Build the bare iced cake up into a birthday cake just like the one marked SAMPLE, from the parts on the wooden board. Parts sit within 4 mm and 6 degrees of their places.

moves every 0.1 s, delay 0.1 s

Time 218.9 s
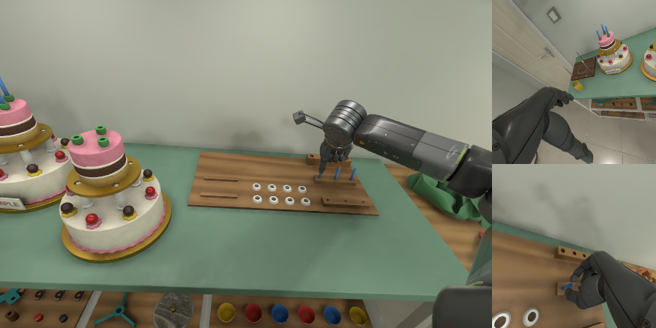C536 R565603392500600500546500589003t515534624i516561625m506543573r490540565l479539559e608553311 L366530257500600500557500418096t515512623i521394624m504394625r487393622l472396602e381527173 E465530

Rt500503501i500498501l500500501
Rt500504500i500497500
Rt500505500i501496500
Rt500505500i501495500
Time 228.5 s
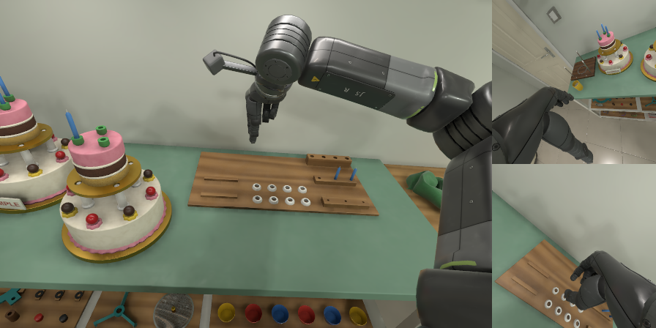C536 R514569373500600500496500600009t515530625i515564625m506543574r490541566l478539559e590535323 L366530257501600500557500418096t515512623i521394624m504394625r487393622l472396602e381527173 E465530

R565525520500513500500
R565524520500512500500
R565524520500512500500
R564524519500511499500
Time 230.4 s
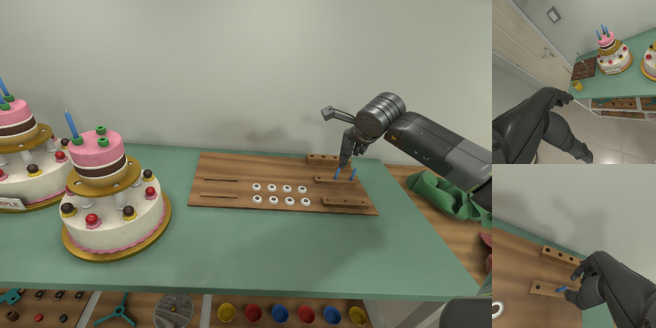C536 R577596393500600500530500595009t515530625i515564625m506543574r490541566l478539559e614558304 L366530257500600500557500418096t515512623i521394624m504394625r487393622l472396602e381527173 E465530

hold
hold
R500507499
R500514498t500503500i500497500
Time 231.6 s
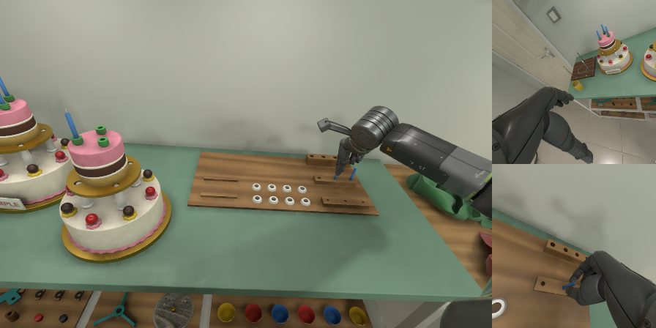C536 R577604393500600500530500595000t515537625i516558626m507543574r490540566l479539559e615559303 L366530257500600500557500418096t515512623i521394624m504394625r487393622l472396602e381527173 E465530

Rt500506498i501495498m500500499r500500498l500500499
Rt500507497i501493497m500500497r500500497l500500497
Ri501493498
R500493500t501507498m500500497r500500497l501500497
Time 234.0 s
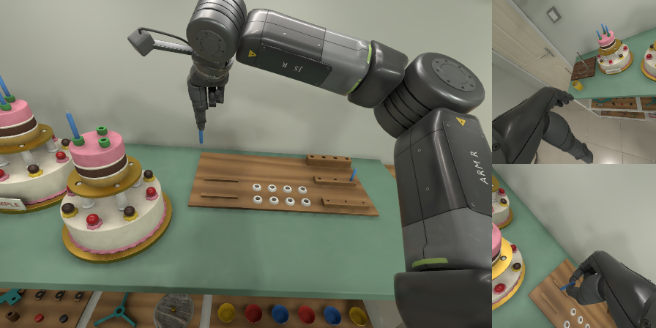C536 R473558365501600499467501594000t515538624i516557625m507545565r490542558l479541552e556524332 L366530257500600500557500418096t515512623i521394624m504394625r487393622l472396602e382527173 E465530

R434476482501490501500e441483493
R435476482501491500500e441485488
R438476483501492500500e440487484
R449483485500494501500
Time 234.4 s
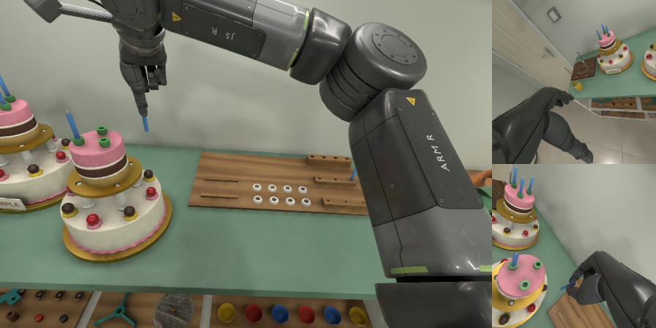C536 R447548358501600500455501589000t515538624i516557625m507545565r490542558l479541552e532518327 L366530257500600500557500418096t515512623i521394624m504394625r487393622l472396602e382527173 E465530

R465492490
R482499495500499501500
hold
hold
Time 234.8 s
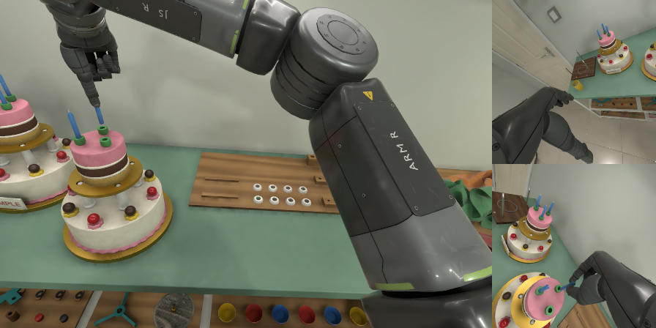C536 R433546355501600499451501587000t515538624i516557625m507545565r490542558l479541552e522517324 L367530257501600500557500418096t515512623i521394624m504394625r487393622l472396602e382527173 E465530

hold
R501499499
hold
hold
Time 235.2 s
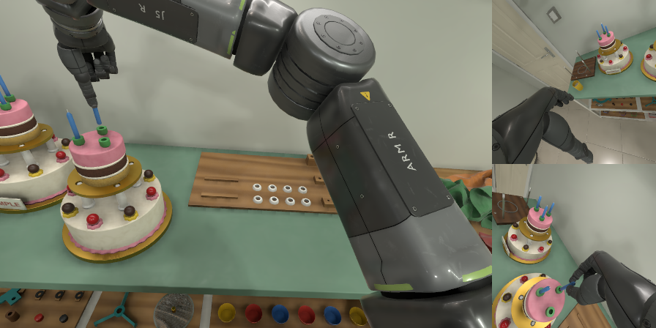C536 R433546355500600500451500587000t515538624i516557625m507545565r490542558l479541552e522517324 L367530257501600500557500418096t515512623i521394624m504394625r487393622l472396602e382527173 E465530

R502499500
hold
R503499500
R504499500
R504499500
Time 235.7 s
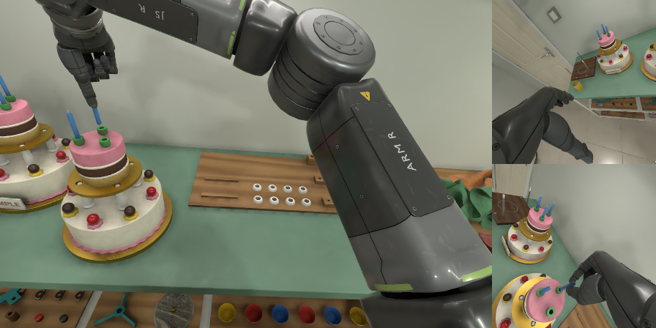C536 R433546355500600500451500587000t515538624i516557625m507545565r490542558l479541552e523517324 L366530257501600500557500418096t515512623i521394624m504394625r487393622l472396602e382527173 E465530

hold
R502499500
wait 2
R502500500
R501502501
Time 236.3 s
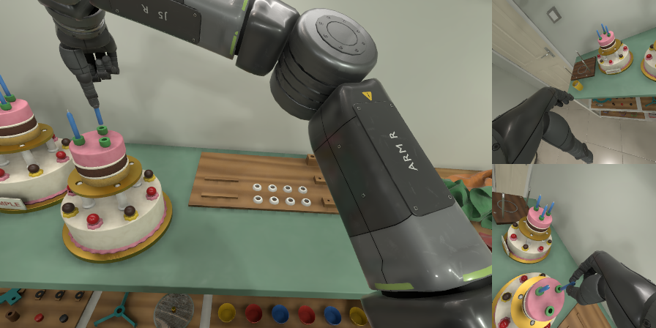C536 R434546355500600500451500587000t515538624i516557625m507545565r490542558l479541552e523517325 L366530257501600500557500418096t515512623i521394624m504394625r487393622l472396602e382527173 E465530

R500503501
R500504501
R501503500
R502503500
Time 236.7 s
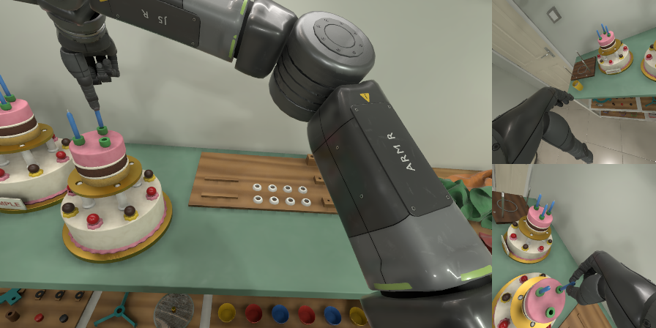C536 R433548355500600500451500587000t515538624i516557625m507545565r490542558l479541552e523518325 L366530257501600500557500418096t515512623i521394624m504394625r487393622l472396602e382527173 E465530

R502503499
R502503499
R502503498
R503503498
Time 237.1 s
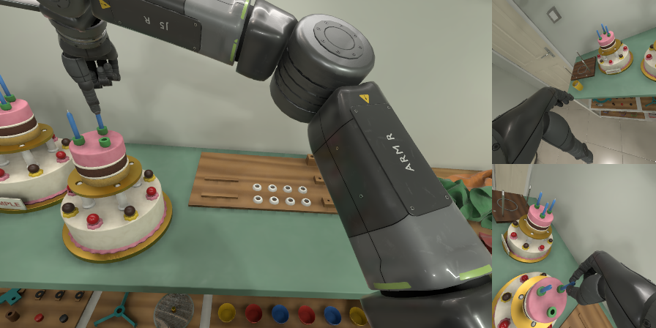C536 R434549355500600500451500587000t515538624i516557625m507545565r490542558l479541552e523519325 L367530257501600500557500418096t515512623i521394624m504394625r487393622l472396602e382527173 E465530

R503503499t502507498r500501499
hold
hold
hold
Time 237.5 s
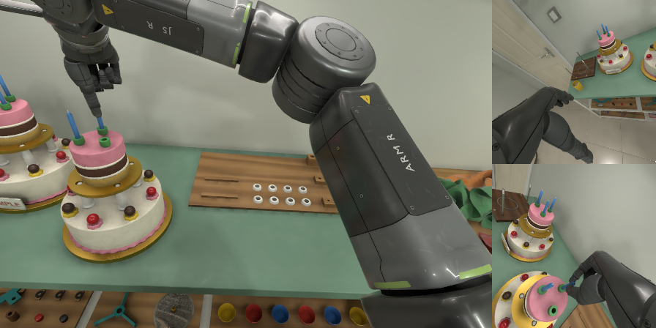C536 R434550355500600500451500587000t516538624i516557625m507545565r490542557l479541552e524519326 L366530257501600500557500418096t515512623i521394624m504394625r487393622l472396602e382527173 E465530

hold
hold
R501499499
hold
R501499499
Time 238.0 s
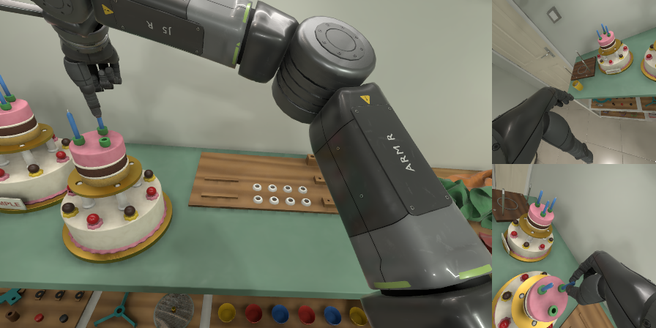C536 R434550355500600500451500587000t516538624i516557625m507545565r490542557l479541552e524519326 L366530257501600500557500418096t515512623i521394624m504394625r487393622l472396602e382527173 E465530

hold
hold
Rt500504499i500496499
Rt500501500i500499500
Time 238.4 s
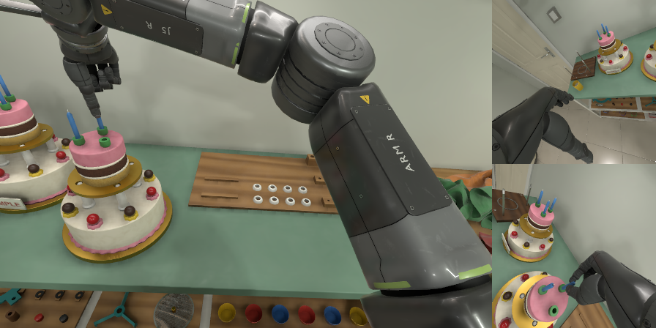C536 R434550355500600500451500587000t516538624i516557625m507545565r490542557l479541552e524519326 L366530257501600500557500418096t515512623i521394624m504394625r487393622l472396602e382527173 E465530

Rt500499500i500501500
Rt500499500i500502500
Rt500498500i500502500
Rt500497500i499503500
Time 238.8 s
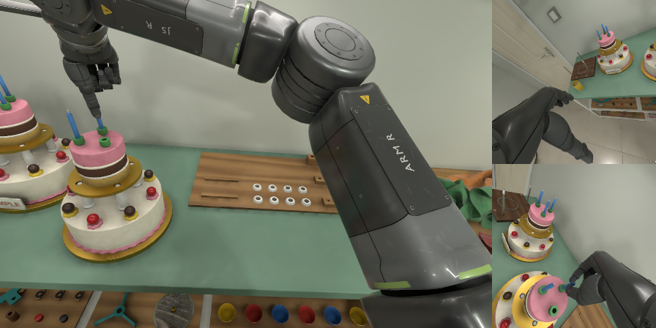C536 R434550355500600500451500587001t516536625i516559626m507545565r490542557l479541552e524519326 L366530257501600500557500418096t515512623i521394624m504394625r487393622l472396602e382527173 E465530

Rt500494500i499505500m500499503r500500502l500499502
Rm500498504
Rt500496500m500500503r500498506l500499505
Rm500500502l500499504
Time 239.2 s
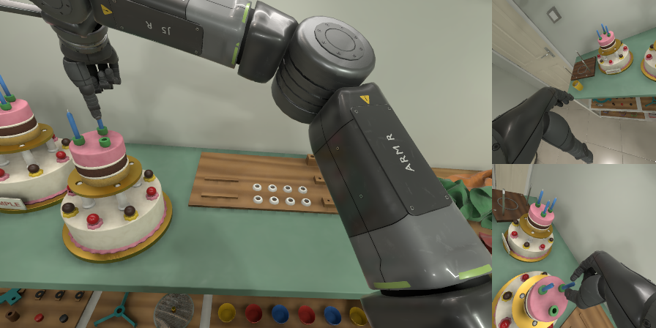C536 R434550355500600500451500587008t515531625i515564626m507543568r490542560l479540555e524519326 L366530257501600500557500418096t515512623i521394624m504394625r487393622l472396602e382527173 E465530

Rm500500502r500500503l500499504
Rr500500502l500500502
R502493499m499500502r500500502
R502480499m499500502l501500501
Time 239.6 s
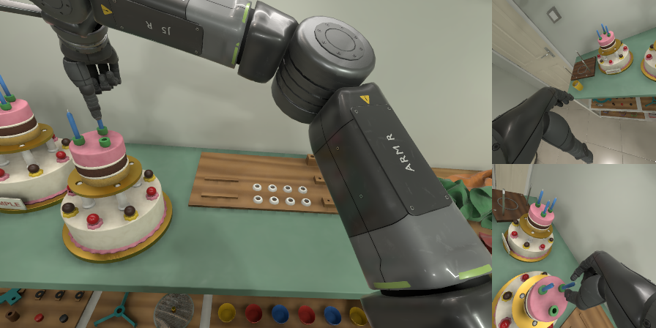C536 R434550355500600500451500587009t515530625i515564626m507543570r490541565l478539559e524519326 L366530257501600500557500418096t515512623i521394624m504394625r487393622l472396602e382527173 E465530

R508470501500501500500m500500502
R521467504500503500500m500500502
R538478509500506500500m500500502r500499501
R555498513500508500500m500500502
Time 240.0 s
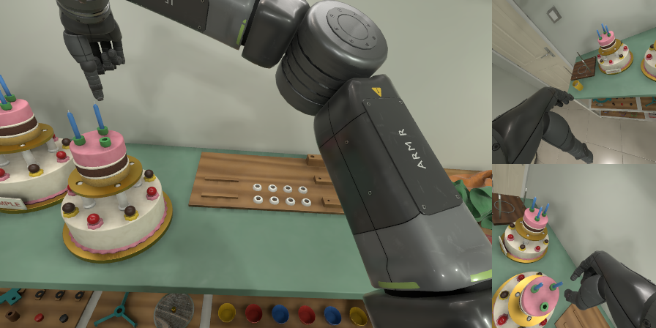C536 R441539356500600500455500589009t515530625i515564626m506543573r490540566l479539560e528515325 L367530257501600500557500418096t515512623i521394624m504394625r487393622l472396602e382527173 E465530

R565517516500509500500
R568524517500510500500
R569525516500511500500
R568525515500511500500e558515503
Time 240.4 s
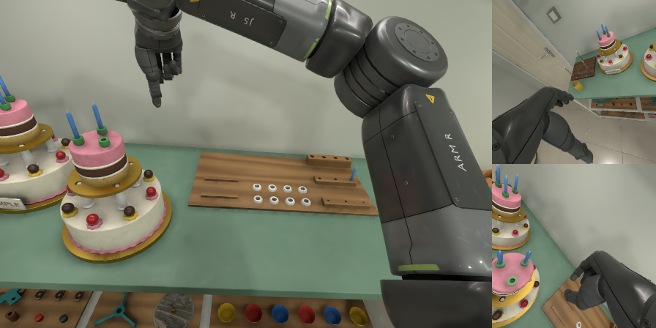C536 R467547363500600500467500595009t515530625i515564626m506543574r490540566l479539560e552520330 L366530257501600500557500418096t515512623i521394624m504394625r487393622l472396602e382527173 E465530

R567524515500511500500
R568525516499512499500
R568525516499513499500
R568525516500513500500
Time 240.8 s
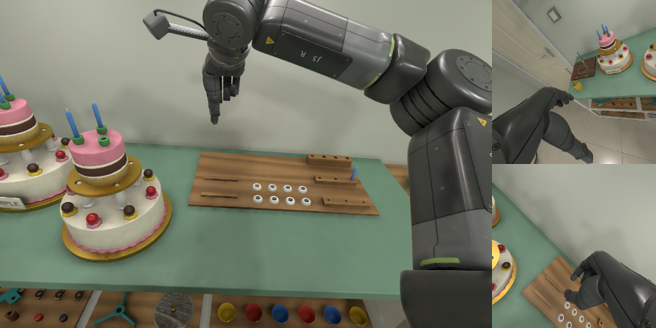C536 R493557369500600500483500599009t515530625i515564626m506543574r490540566l479539560e574527329 L366530257501600500557500418096t515512623i521394624m504394625r487393622l472396602e382527173 E465530

R568525516500513500500
R568525516500513499500
R567524516500514499500e541524482
R567524516500514499500e540524479
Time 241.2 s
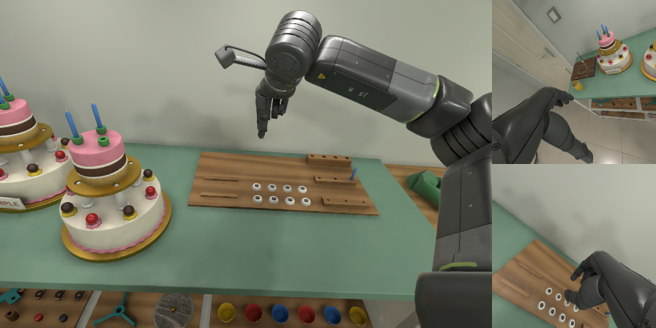C537 R520568376500600500502500600009t515530625i515564626m506543574r490540566l479539560e592538323 L366530257501600500557500418096t515512623i521394624m504394625r487393622l472396602e382527173 E465530

R567524515500513500500
R567525515500512500500
R567525515500512500500
R567524516500511499500
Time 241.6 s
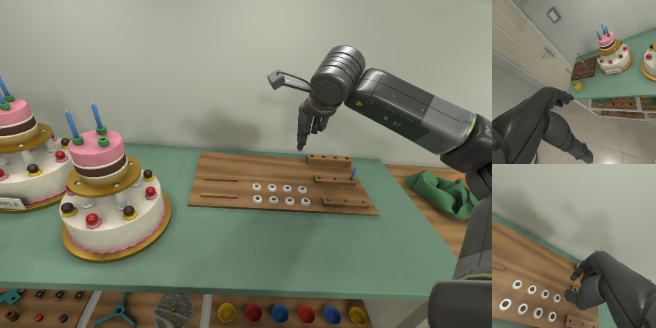C536 R546578382499600500519500598009t515530625i515564626m506543574r490540566l479539560e605549314 L366530257500600500557500418096t515512623i521394624m504394625r487393622l472396602e381527173 E465530

R567524516500511499500
R567525516500510500500
R566524515500509500500
R564523515501508499500
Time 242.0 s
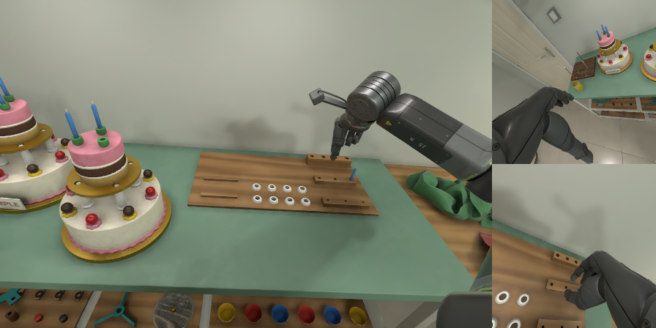C536 R573588389499600499532501595009t515530625i515564626m506543574r490540566l479539560e613557305 L366530257500600500557500418096t515512623i521394624m504394625r487393622l472396602e381527173 E465530

R553521512501506499500
R537519508500504500500e505509490
R520513504500502500500e502507494
R508506502
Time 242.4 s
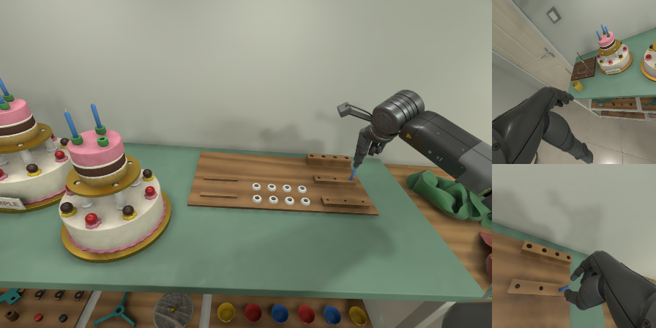C537 R590596392499600499538501592009t515530625i515564626m506543574r490540566l479539560e616560300 L366530257500600500557500418096t515512623i521394624m504394625r487393622l472396602e381527173 E465530

hold
R499499499
hold
hold
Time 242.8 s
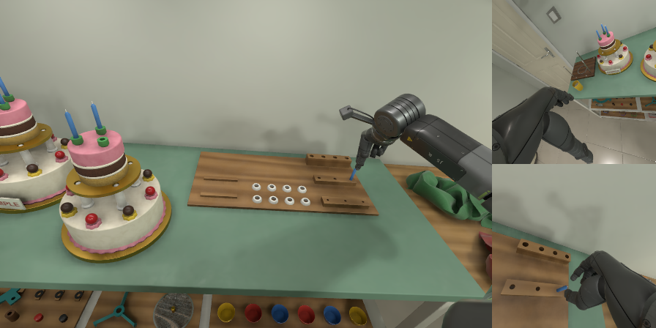C536 R590597393500600500538500592009t515530625i515564626m506543574r490540566l479539560e616561300 L366530257500600500557500418096t515512623i521394624m504394625r487393622l472396602e381527173 E465530

hold
hold
hold
R498499500
R497499500
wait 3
